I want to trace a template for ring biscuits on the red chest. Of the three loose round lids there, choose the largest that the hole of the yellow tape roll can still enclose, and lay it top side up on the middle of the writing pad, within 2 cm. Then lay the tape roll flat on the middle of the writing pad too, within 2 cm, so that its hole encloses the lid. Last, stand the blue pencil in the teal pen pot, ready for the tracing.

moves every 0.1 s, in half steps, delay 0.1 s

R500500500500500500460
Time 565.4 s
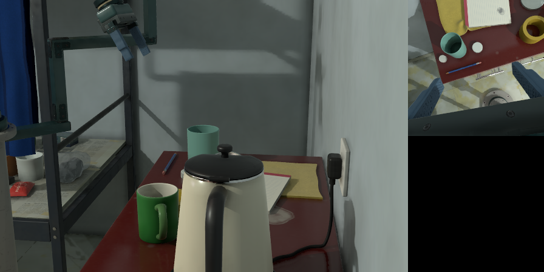C516 R460547600547587487477497403110

R510516497500500498460
R527542492499500496460
R542568488497498493500
R551586483497498492460
R557592482497498490474
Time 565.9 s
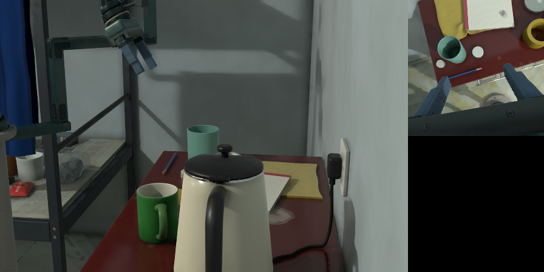C516 R466557598550586486478497402074

R559592484498498488500
R559592484498498486500
R559592484500498486500
R557592484500498486500
R555586484502498488500
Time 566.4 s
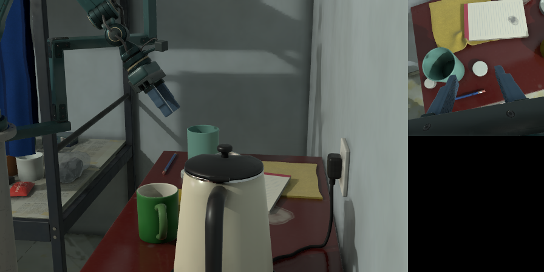C516 R482583594559579486479498402059

R549576485501498490500
R540564490
R525542494501500496500
hold
R502502498
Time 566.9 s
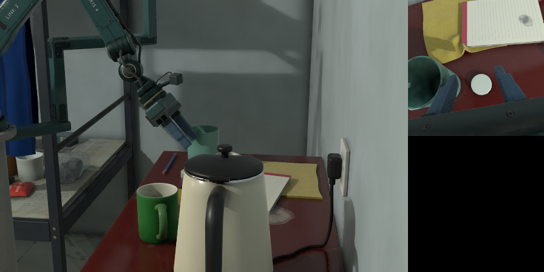C516 R492599591564576487480500402059

hold
R500500500
R500516502
R500542502
R500558500
R500560500
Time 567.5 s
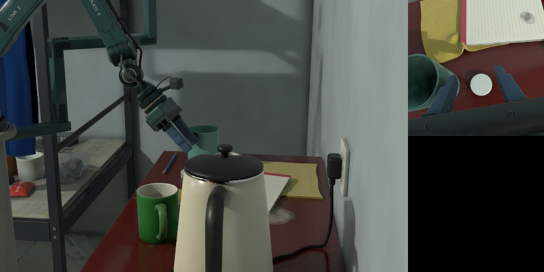C516 R492603591564576487480500402059

R498554500
R498542500
R500534500
R500528500
R500520500
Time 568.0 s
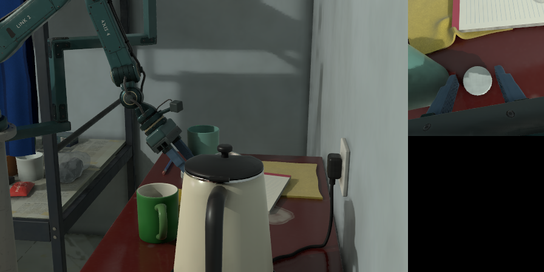C516 R492616591564576487480500402059

hold
hold
R500498500500500500460
R500500500500500500460
R500500500500500500460
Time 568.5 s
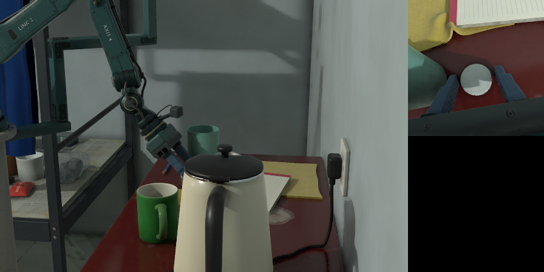C516 R492619591564575487480500402059

R500500500500500500460
R500500500500500500490
R500482500500500500490
R500456500500500500490
R500440500
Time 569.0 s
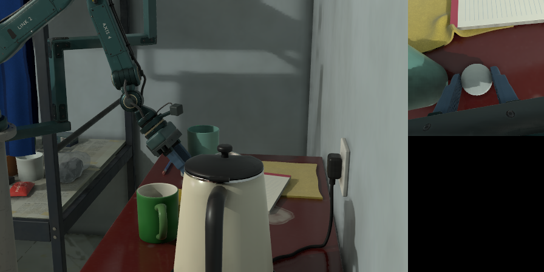C516 R492616591564575487480500402046

R500436500
R500454500
R500480500
hold
hold
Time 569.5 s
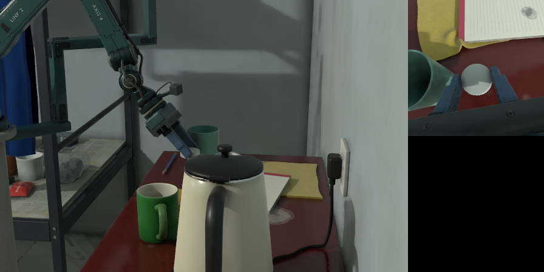C516 R492605591564576487480500402046

R504498499
R518484486500502500500
R537470471500506500500
R560472452500510500500
R578486437500512500500
R587496430500514500500
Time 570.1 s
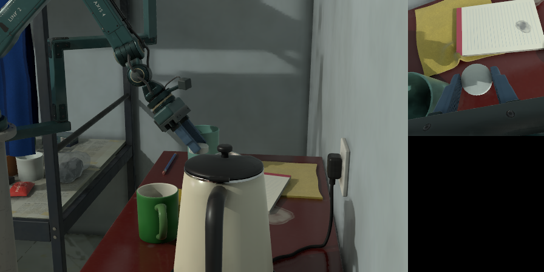C516 R499600585564576484476500403046

R589502432498516500500
R587508432498516500500
R582518435500514498500
R564536451500512498500
R539552469500508500500
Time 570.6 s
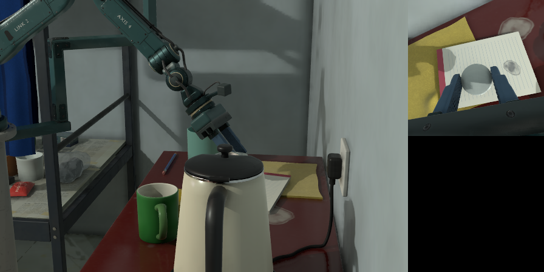C516 R522602566561576476463500407046

R520552485
R507544493500502498500
R502534500
R500526502
R500514502
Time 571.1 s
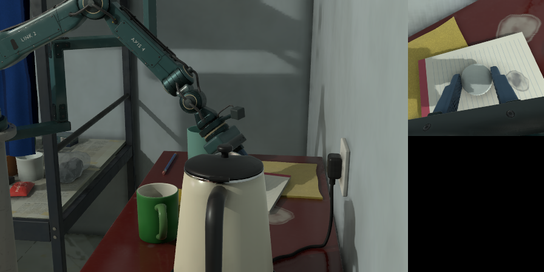C516 R528614562560575473459500409046

hold
R500502500
hold
R500502500500500502517
hold
hold
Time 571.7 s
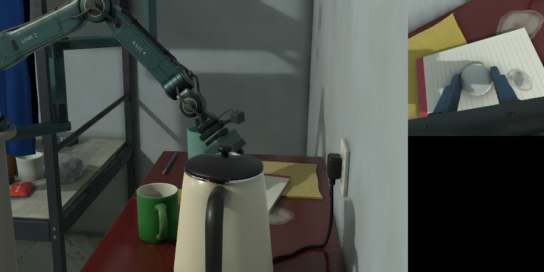C516 R528615562560575473459500409046

hold
hold
hold
R500494500
R498472500
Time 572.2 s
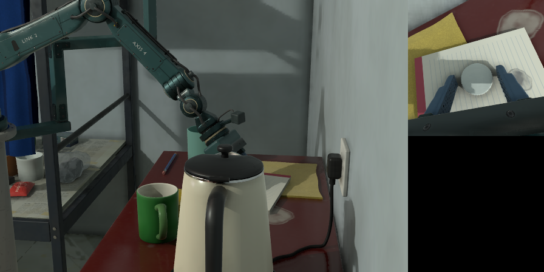C516 R528616562560576473459500409063

R493448495
R473438480502504502500
R447444464503508505500
R428462453503512507500
R417484447503514508500
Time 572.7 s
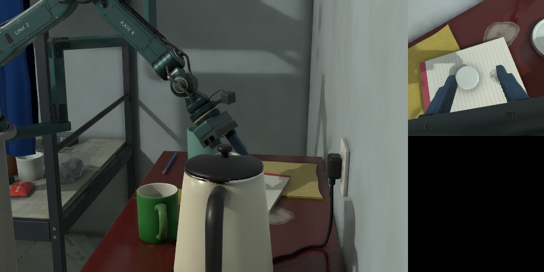C516 R520602557557577472456500410063

R413498443504514511500
R413502443504514511500
R419502448505512509500
R424502452505512507500
R433500458503510505500
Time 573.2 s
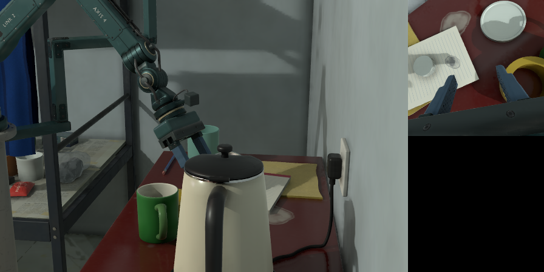C516 R497602542547583469445500416063

R450500468502506502500
R472500482
hold
R500500498500500502500
hold
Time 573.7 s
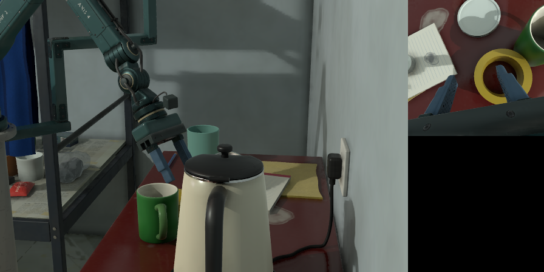C516 R488602537545584468442500418063

R500502500
hold
hold
R500522500500500500477
R500544500
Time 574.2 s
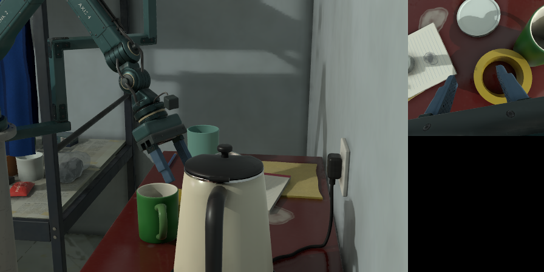C516 R488602537544584468442500418063

R500548500
R500538500
R500530500
R500526500
R500516500
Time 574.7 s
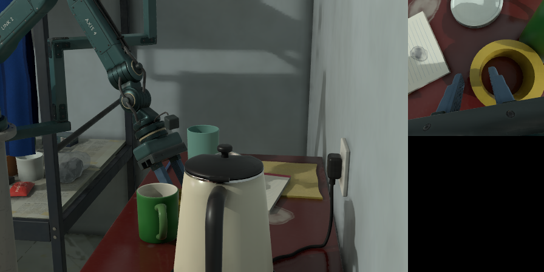C516 R488613537544584468442500418040

hold
hold
R500500500500500500460
hold
hold
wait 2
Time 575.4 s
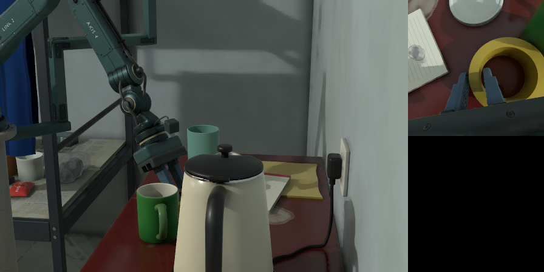C516 R488614537544584468442500418017

hold
R500486500
R500460500
R500440500
R500434500
